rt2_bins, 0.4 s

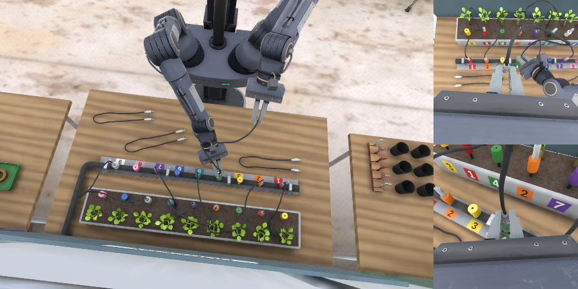R 625 72 906, 68 38 -62, 49 -87 0, 11. L 504 167 1202, 61 -6 -79, -10 -100 0, 10. Base. Camera 891 38 1957, -35 1 -94, -10 99 5

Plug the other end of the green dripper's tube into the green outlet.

0 129 129 115 128 128 128 255 128 128 128 128 128 128 255 128 128 128
